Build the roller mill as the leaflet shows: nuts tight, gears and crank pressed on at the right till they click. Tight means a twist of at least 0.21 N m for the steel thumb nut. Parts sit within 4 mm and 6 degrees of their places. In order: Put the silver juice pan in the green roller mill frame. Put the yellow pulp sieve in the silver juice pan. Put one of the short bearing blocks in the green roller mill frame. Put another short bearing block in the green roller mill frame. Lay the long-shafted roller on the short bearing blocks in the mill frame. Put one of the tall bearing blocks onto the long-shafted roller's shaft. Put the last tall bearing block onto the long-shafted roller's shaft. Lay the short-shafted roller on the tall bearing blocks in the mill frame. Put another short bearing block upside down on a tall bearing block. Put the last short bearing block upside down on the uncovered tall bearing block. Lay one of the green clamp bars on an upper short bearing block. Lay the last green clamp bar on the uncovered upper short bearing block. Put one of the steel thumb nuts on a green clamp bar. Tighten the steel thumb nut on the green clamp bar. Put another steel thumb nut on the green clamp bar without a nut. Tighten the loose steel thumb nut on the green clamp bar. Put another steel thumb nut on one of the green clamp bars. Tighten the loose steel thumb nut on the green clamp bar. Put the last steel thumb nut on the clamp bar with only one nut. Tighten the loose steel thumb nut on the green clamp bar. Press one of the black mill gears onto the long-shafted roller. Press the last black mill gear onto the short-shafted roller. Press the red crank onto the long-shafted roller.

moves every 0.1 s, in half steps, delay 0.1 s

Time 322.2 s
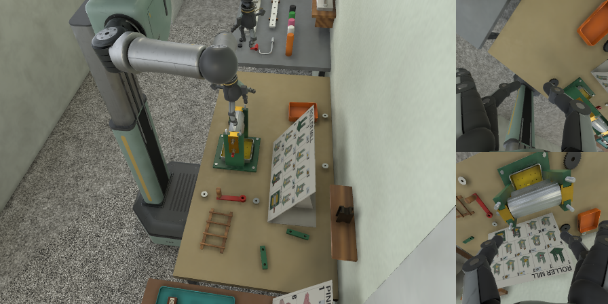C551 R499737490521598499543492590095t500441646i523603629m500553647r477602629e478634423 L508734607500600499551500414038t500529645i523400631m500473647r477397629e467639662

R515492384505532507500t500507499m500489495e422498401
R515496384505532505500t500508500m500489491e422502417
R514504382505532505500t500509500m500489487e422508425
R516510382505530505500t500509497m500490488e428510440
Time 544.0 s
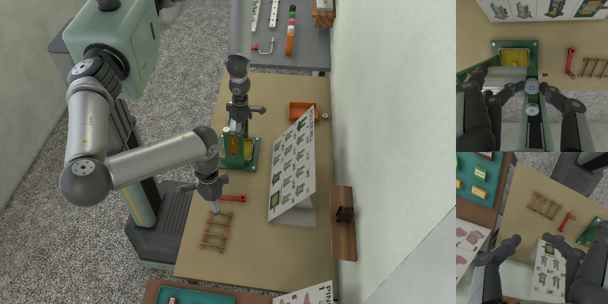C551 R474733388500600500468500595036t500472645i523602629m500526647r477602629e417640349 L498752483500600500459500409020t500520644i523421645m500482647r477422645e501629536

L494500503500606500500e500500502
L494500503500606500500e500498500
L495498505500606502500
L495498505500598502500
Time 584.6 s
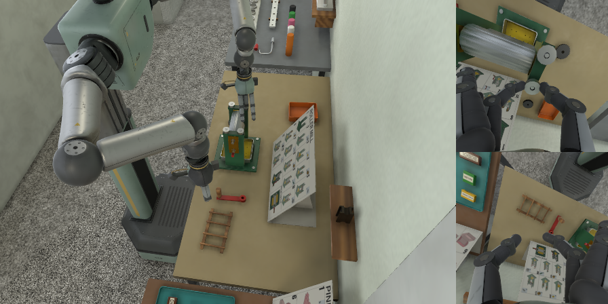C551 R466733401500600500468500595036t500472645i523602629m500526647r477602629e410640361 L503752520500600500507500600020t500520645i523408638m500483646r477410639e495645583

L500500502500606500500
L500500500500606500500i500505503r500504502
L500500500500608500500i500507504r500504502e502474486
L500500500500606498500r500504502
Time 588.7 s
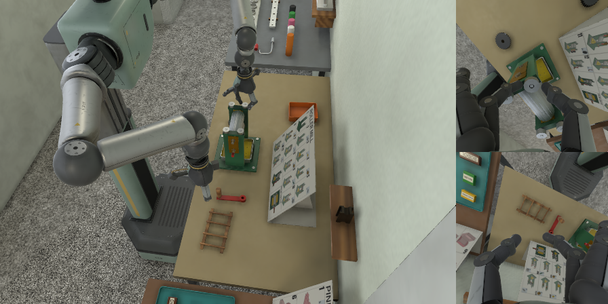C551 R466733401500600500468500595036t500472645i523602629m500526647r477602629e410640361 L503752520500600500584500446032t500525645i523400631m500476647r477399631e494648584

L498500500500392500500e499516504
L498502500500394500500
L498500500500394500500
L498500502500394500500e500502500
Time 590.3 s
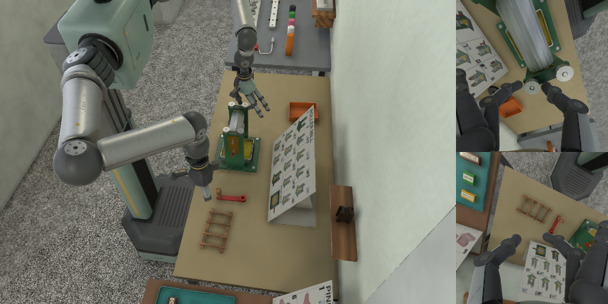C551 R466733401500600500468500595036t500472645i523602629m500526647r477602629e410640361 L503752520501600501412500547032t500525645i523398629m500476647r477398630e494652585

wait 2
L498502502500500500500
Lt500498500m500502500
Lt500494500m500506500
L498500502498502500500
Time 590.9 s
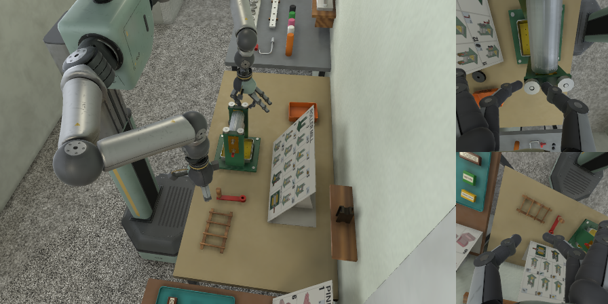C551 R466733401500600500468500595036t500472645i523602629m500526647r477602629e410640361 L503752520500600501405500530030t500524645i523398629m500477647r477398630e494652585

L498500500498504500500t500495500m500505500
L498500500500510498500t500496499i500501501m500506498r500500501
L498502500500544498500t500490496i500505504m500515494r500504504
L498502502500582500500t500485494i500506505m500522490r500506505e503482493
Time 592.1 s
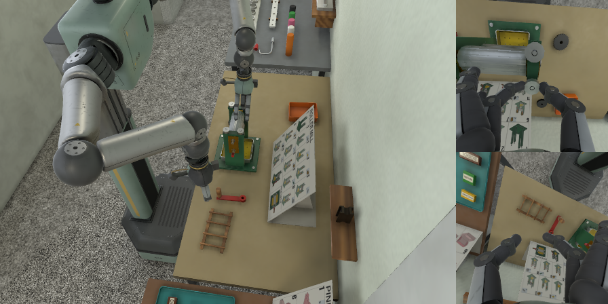C551 R466733401500600500468500595036t500472645i523602629m500526647r477602629e410640361 L503752520500600500536500593020t500520645i523414641m500482646r477415641e495643582

L500500500500608500500i500507503r500506503
L500498500500606500500e501474484
L500498498500606500500
L500500498500608498500e500484490
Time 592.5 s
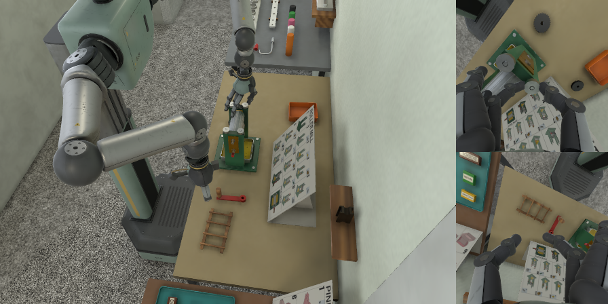C551 R466733401500600500468500595036t500472645i523602629m500526647r477602629e410640361 L503752520500600500592500538020t500520645i523422645m500482646r477421645e495637579

L498500498498608498500e498496502
L498498498500606500500
L498498498500606500500e500502502
L497500496500606500500
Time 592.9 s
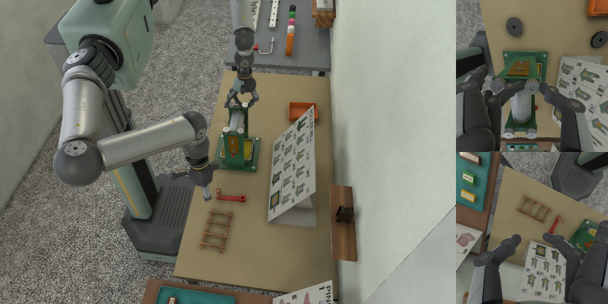C551 R466733401500600500468500595036t500472645i523602629m500526647r477602629e410640361 L503752520500600500592500460020t500520645i523422645m500482646r477422645e495637579

L496500499500608500500
L496498499500606500500
L496498499500606500500e500496498
L494498499500606500500
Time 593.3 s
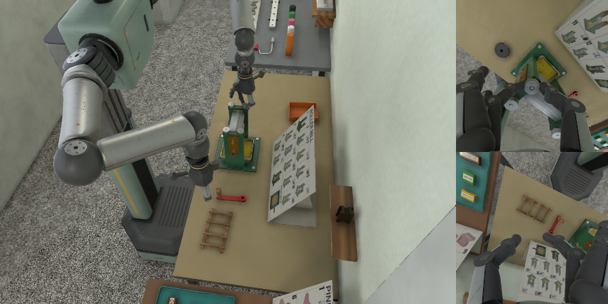C551 R466733401500600500468500595036t500472645i523602629m500526647r477602629e410640361 L504752520501600501535500406020t500520645i523422645m500482646r477422645e495635577

L494498501498606500500e499502506
L494500501500608502500
L494500501500606500500e500500500
L494498503500606500500e499500506
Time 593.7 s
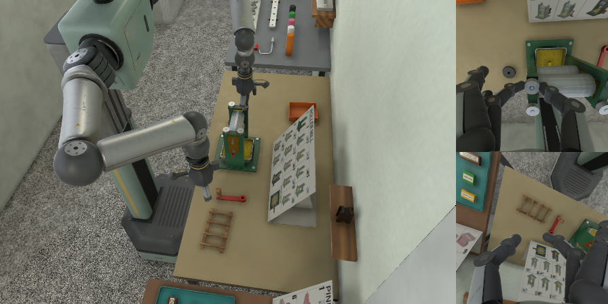C551 R466733401500600500468500595036t500472645i523602629m500526647r477602629e410640361 L504752519500600501456501410020t500520645i523422645m500482646r477422645e495634577

L494498503500606500500
L494498503500598502500
L497498505500562502500
L497498505500522500500
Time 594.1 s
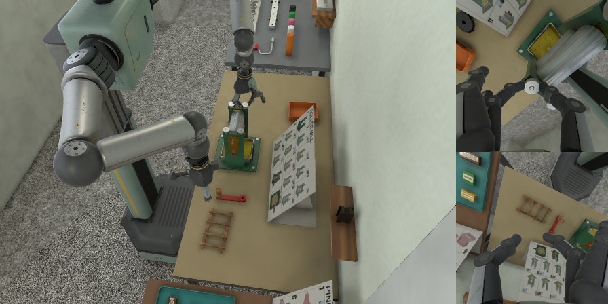C551 R466733401500600500468500595036t500472645i523602629m500526647r477602629e410640361 L503752519500600500407500463020t500520645i523422645m500482646r477422645e495632575

hold
hold
Lt500492497m500511496
L497498505500496500500t500499500m500500501
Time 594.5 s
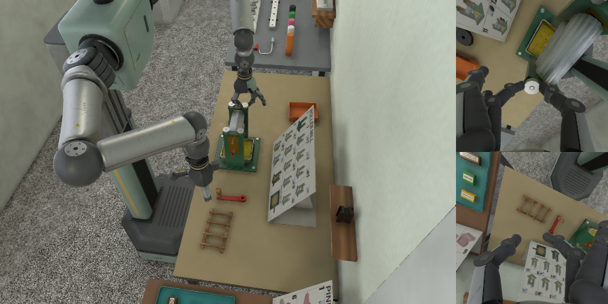C551 R466733401500600500468500595036t500472645i523602629m500526647r477602629e410640361 L503752519501600500405501468021t500520645i523422645m500482646r477422645e495632575

Lt500501500m500499500
L497500505500488500500
L498500502500454500500t500501500m500500499
L498502502500418500500i500498499m500499499r500498499
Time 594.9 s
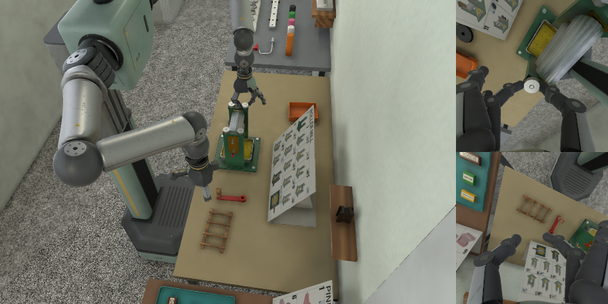C551 R466733401500600500468500595036t500472645i523602629m500526647r477602629e410640361 L503752520501600500412501453025t500522645i523422645m500480647r477422645e495633576

L498502500500400500500t500504499i500497499m500497499r500497499
L498502500500396500500t500504499m500497499
L498502500500394500500i500497499m500498500r500497498e500520514
L498502500500394500500t500501500i500489494r500489493
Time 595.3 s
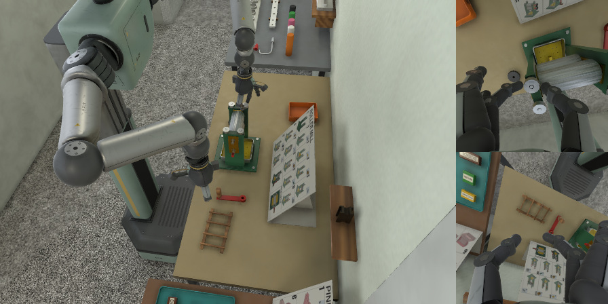C551 R466733401500600500468500595036t500472645i523602629m500526647r477602629e410641361 L503752520500600500470500405031t500525644i523419643m500477646r477418644e495639580

L498500500500394500500i500486492r500486492
L498502502500394500500i500487491r500484490
L498502502500394500500i500488491r500489492e500518512
L498502500500394500500i500491493r500493494
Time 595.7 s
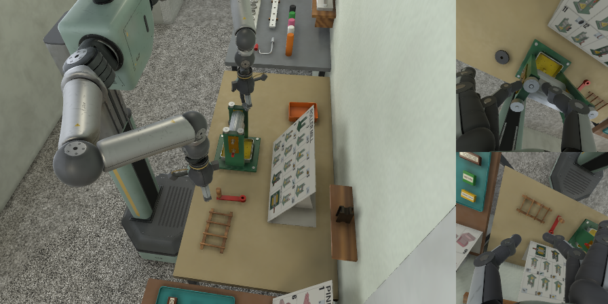C551 R466733401500600500468500595036t500472645i523602629m500526647r477602629e410640361 L503752520500600500548500412032t500525645i523404634m500476646r477401633e495644582

L498502498500394498500i500494496
L496502501500392500500i500497498r500496496
L498500500500392500500e499518506
L498502502500394500500
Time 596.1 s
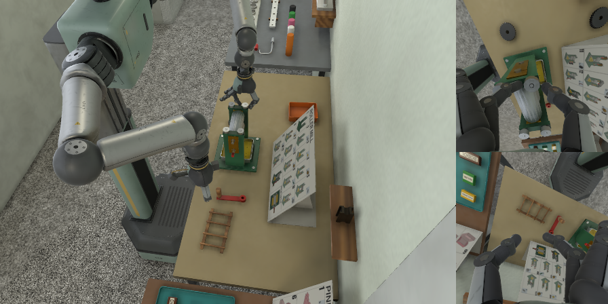C551 R466733401500600500468500595036t500472645i523602629m500526647r477602629e410640361 L503752520500600500597500474032t500525645i523398629m500476646r477400632e494648584

L498500500500394500500r500496496
L498498500500392500500r500496496
L498502502500394500500e498512502
L498502502500394500500e501490496
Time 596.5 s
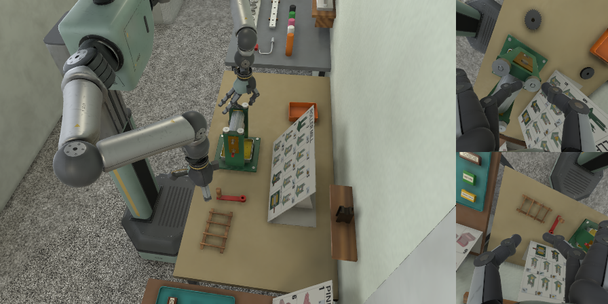C551 R466733401500600500468500595036t500472645i523602629m500526647r477602629e410641361 L503752520500600500585500552032t500525645i523398629m500476646r477400632e494653586

L498502500500396500500
L496502501500394500500e500504500
L496502503500394500500e500496500
L498500500500392500500e500498500
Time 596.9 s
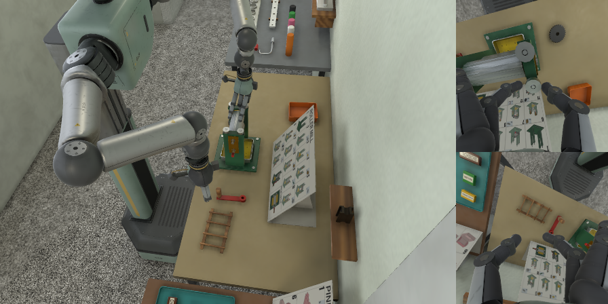C551 R466733401500600500468500595036t500472645i523602629m500526647r477602629e410640361 L503752520500600500523500597032t500525645i523398629m500476646r477400632e494652585

L498500500498394500500e500502500
L498502500500394500500e500494502
L500500502500394500500e501496496
L498500500500392500500
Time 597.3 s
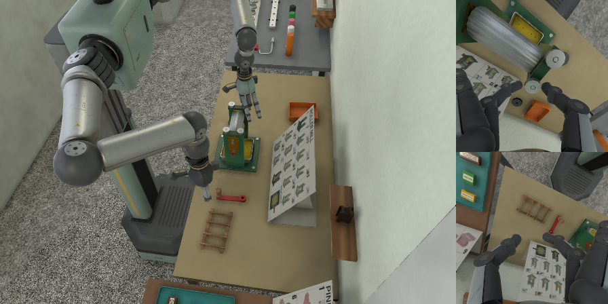C551 R466733401500600500468500595036t500472645i523602629m500526647r477602629e410640361 L503752520500600500445500584032t500525645i523398629m500476646r477400632e494651585

L498502500500394500500
L498504502500402500500e497518507
L498502502500440498500
L498500500500478498500
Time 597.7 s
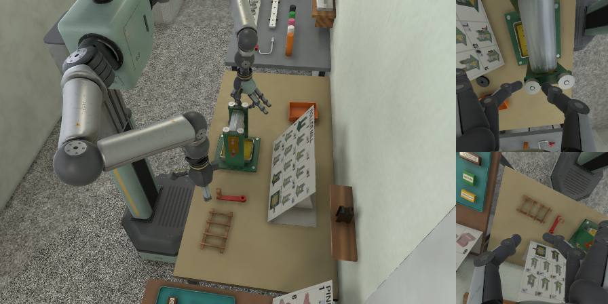C551 R466733401500600500468500595036t500472645i523602629m500526647r477602629e410640361 L503752520501600500405500532032t500525645i523398629m500476646r477400632e493655586

hold
hold
L498502502500502500500t500499500m500501500r500497497
L498502502500504500500t500496500m500504500
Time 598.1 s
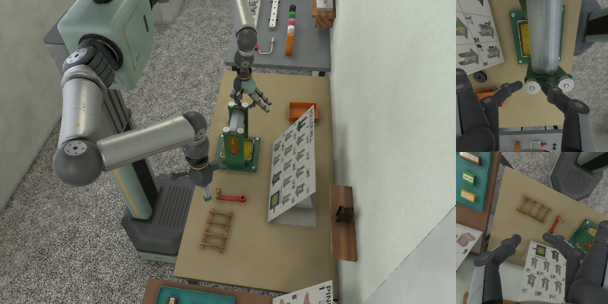C551 R466733401500600500468500595036t500472645i523602629m500526647r477602629e410640361 L503752520501600500405501531031t500525645i523398629m500476646r477400632e493655586

hold
L498500502500510500500t500496500m500504500
L498500502500544500500t500501500m500504500
L498502502500580500500m500504500
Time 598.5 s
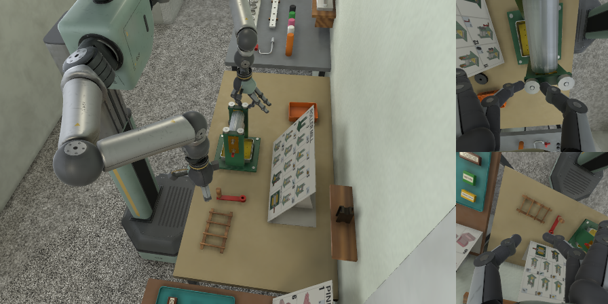C551 R466733401500600500468500595036t500472645i523602629m500526647r477602629e410640361 L503752520501600500411500545025t500522645i523398629m500480646r477401632e493654586

L498502500500598500500t500499500m500501500e503480493
L498502500500604500500t500489497i500501501m500515494r500498498
L498500502500606500500t500478492i500504504m500530485r500501501
L498500502500606500500t500471487i500507506m500538478r500504503e503478493
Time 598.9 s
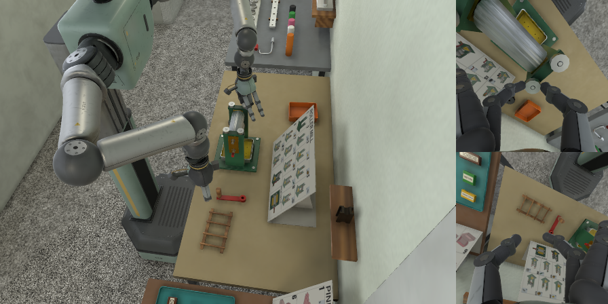C551 R466733401500600500468500595036t500472645i523602629m500526647r477602629e410640361 L503752520500600500467500594021t500522645i523399630m500483646r477402633e494651585

L498500502500604500500i500507506r500505504
L498500500500604500500i500507505m500537478r500506504
L500500500500606500500t500473487i500507505r500506504e505474491
L500500500500606500500r500505503
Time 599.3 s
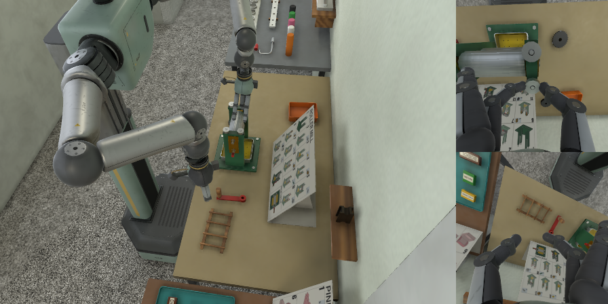C551 R466733401500600500468500595036t500472645i523602629m500526647r477602629e410640361 L503752520500600500544500590020t500521644i523408638m500483645r477409638e495646583

L500500500500604498500i500506504r500506504
L500498500500606498500i500505503r500506504e501478492
L500498500500606500500
L500498500500606500500i500503502r500502501e501470484
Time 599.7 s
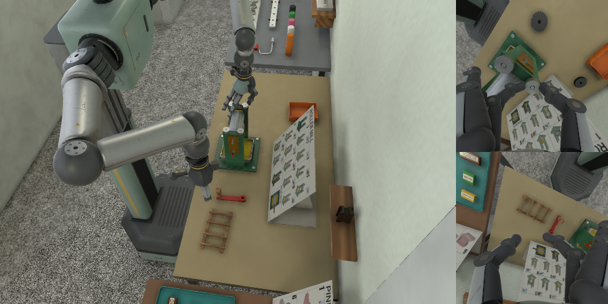C551 R466733401500600500468500595036t500472645i523602629m500526647r477602629e410641361 L503752520500600500595500532019t500520644i523414641m500483645r477415642e495642581

L500500498500606500500i500503502
L500500498500606500500
L500498498500604500500i500501500r500501500
L498498498500596500500
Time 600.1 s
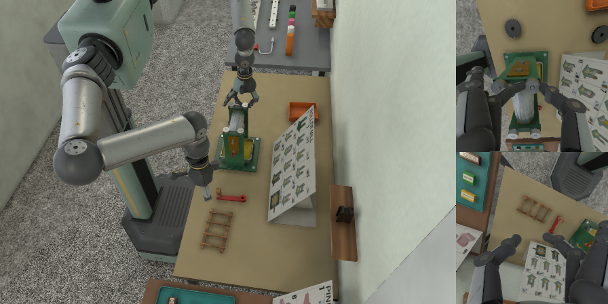C551 R466733401500600500468500595036t500472645i523602629m500526647r477602629e410640361 L503752520500600501589500455019t500520644i523417643m500483646r477416643e495636578

L498498498498562500500m500538478r500503501e498480490
L498498498498522498500i500502501r500504502
Li500504502r500504502
hold
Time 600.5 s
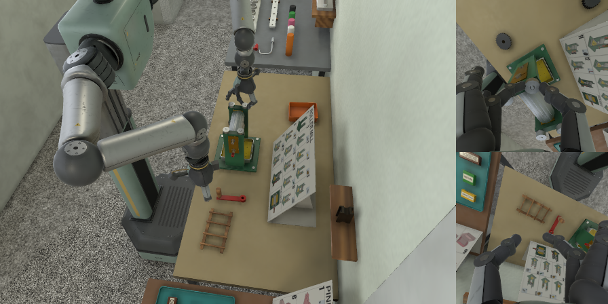C551 R466733401500600500468500595036t500472645i523602629m500526647r477602629e410640361 L503752520500600500573500432019t500520644i523418643m500483646r477420644e495634577

L498498498500506500500
L498498498500542500500e501506504
L498498498500574500500
L498498498500554500500i500502500r500501500
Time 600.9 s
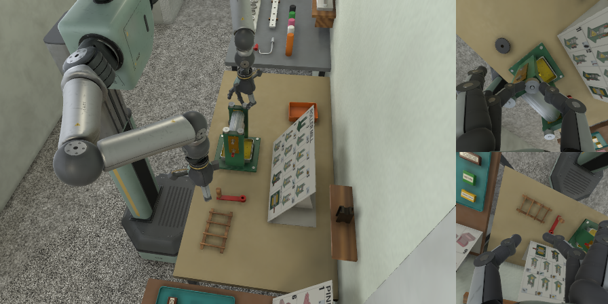C551 R466733401500600500468500595036t500472645i523602629m500526647r477602629e410640361 L503752520500600500551500414019t500520644i523420644m500483646r477421645e495634577

L496498499500522500500
hold
hold
L498498498498534500500e499506508
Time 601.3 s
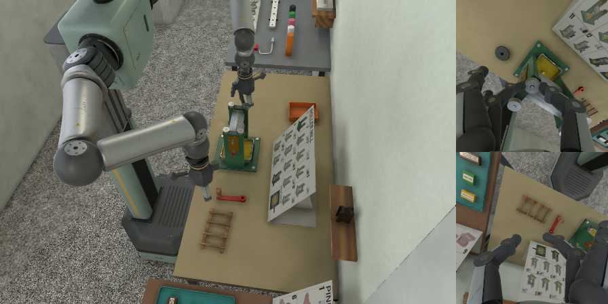C551 R466733401500600500468500595036t500472645i523602629m500526647r477602629e410640361 L503752520500600501542501409019t500520644i523422645m500483646r477422645e495634576

L498498498498564500500e500512512
L496498501500548498500
L498500500500518498500
hold
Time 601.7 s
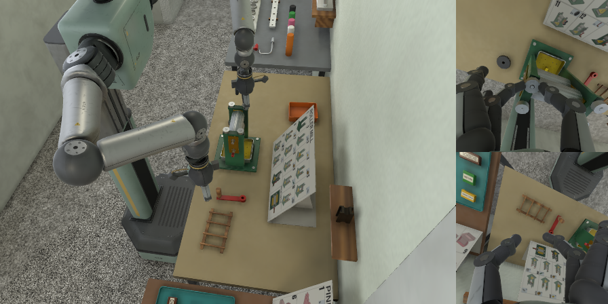C551 R466733401500600500468500595036t500472645i523602629m500526647r477602629e410640361 L503752520501600500513500401019t500520644i523422644m500483646r477422645e495635577

hold
Lt500480491m500530485
Lt500493498m500511497
Lt500501500m500500501
Lm500500499
Lt500501500m500500499
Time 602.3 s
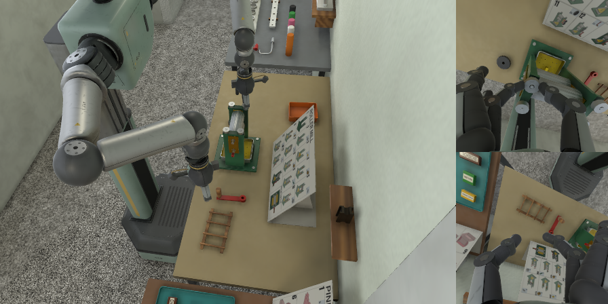C551 R466733401500600500468500595036t500472645i523602629m500526647r477602629e410640361 L503752520500600500513500401023t500521644i523422644m500481647r477422645e495635577

Lt500501500
Lt500503500i500498499m500498500r500498499
Lt500506500i500491496m500495500r500491495
Lt500506500i500484491m500494500r500486492
Lt500503500m500496500r500486492
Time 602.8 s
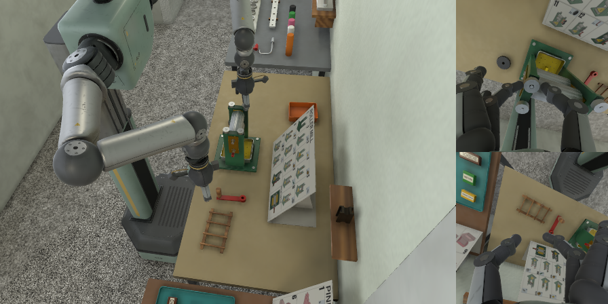C551 R466733401500600500468500595036t500472645i523602629m500526647r477602629e410640361 L503752520501600500512500401032t500526644i523414641m500476647r477415641e495635578

Li500488492m500499500r500488493
Li500491494r500491493
Li500493494r500492494
Li500495496r500494495
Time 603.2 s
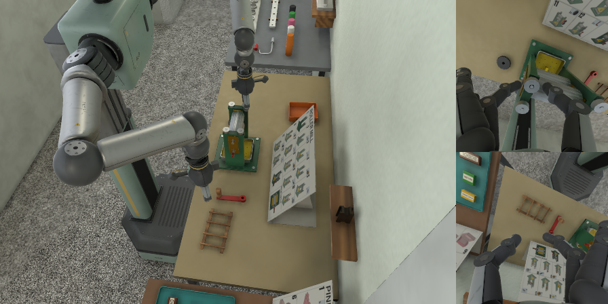C551 R466733401500600500468500595036t500472645i523602629m500526647r477602629e410640361 L503752520501600500512500401035t500527645i523400631m500475647r477402633e495635578

hold
Li500496496
Rt500494502i500496503m500506502r500496503 Li500498498
Rt500478505i500487510m500522504r500487510 Lr500499499
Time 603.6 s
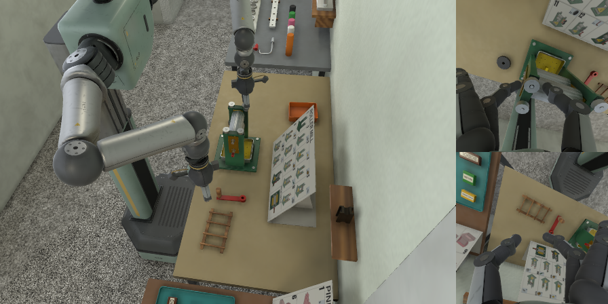C551 R466733401500600500468500595038t500471646i523602630m500527647r477602630e410640361 L503752520501600500512500401035t500527645i523399631m500475647r477399630e495635578

Rt500462502i500478514m500533502r500478514 Li500497498
Rt500462499i500477514m500540498r500476514
Rt500469496i500483509m500529496 Li500498498r500498498
Rt500482496i500491504
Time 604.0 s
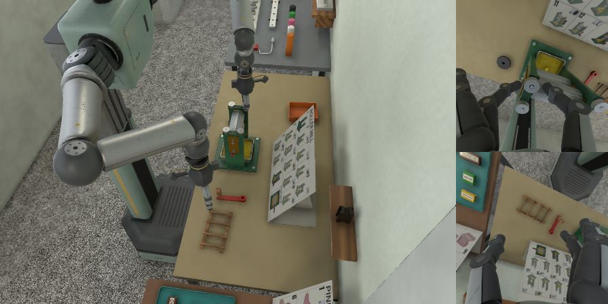C551 R466733401500600500468500595117t500433648i523578645m500568649r477577645e410640361 L503752520501600500512500401035t500527645i523397629m500475647r477399631e495635578

Rt500491497
hold
R499500506t500500499i500498500m500499500r500498500 L498496500
R500500526t500504499i500495500m500495499r500494500 L498478502
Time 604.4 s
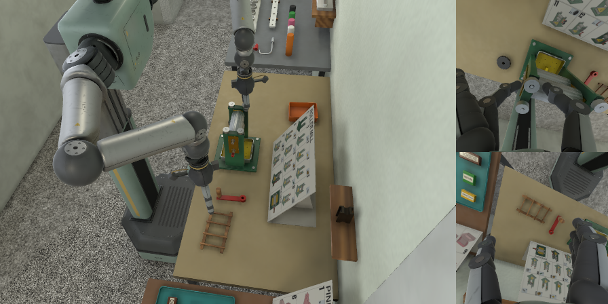C551 R466733401500600500468500595126t500426646i523574647m500573647r477574647e410640361 L503751520501600500512500401035t500527645i523397629m500475647r477399631e495635578

R502500552t500507500i500492500m500492500r500491500 L497458509
R506498578t500509500i500490500m500491500r500490500 L492450540
R508498600500498500500t500510500i500490500m500490500r500490500e584480529 L487454575500498500500
R507498612t500508499i500489499m500490499r500490499e598478543 L485466599500496502500e463484601
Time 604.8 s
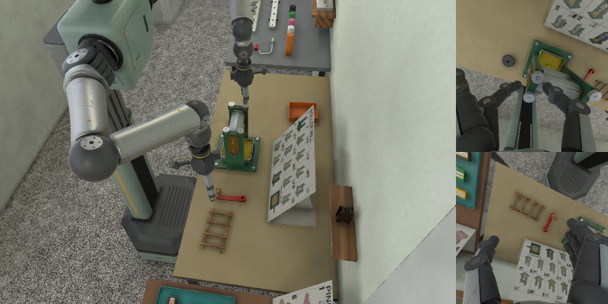C551 R468733416500600500468500595109t500435646i523562647m500562647r477562647e423637365 L502741527501600500513500401035t500527645i523397629m500475647r477399631e491628587

R509498620t500507499i500489499m500490499r500489499e606482554 L485478610e455506614
R509500620t500506500i500489500m500490500r500489500e607486566 L485484612498498500500e444518618
R510500618500498500500t500507499i500495500m500495500r500495500 L485488610500498500500e435522615
R510500616t500507499i500494500m500495500r500494500 L482490606500496502500
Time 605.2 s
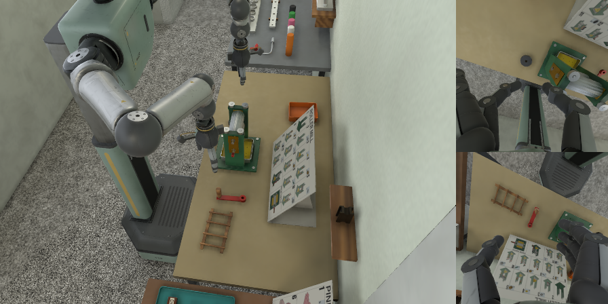C551 R470732442500600499467501594090t500443645i523550646m500551647r477550647e447634380 L499737552500600500515500401035t500527645i523397629m500475647r477399631e479631613

R508500618t500509500m500495500e592474597 L484490602
R508500616t500501500i500498500m500498500r500498500e581468607 L487492585502498500500
R510498614502498500500t500510500i500493500m500493500r500493500 L488494569
R510500616502498500500t500500499i500499500m500498500r500499500 L492496554
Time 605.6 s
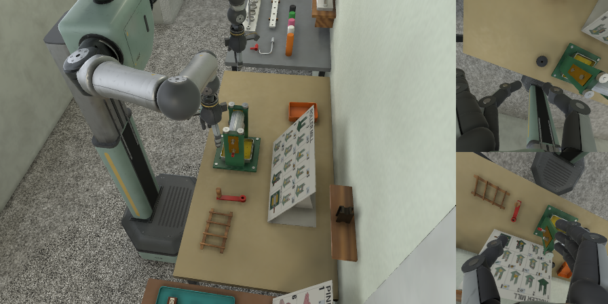C551 R473732468500600500466500594080t500449645i523546646m500547647r477546646e466630403 L496735571500600500517500401035t500527645i523397629m500475647r477399631e465633629

R510500616t500503500 L493496546500498500500
R510500616t500504500i500498500m500498500r500499500e543504609 L494498537
R508500616502498498500t500502500i500501500m500501500r500501500e533500610 L494498529
R507500612e523498610 L495498521
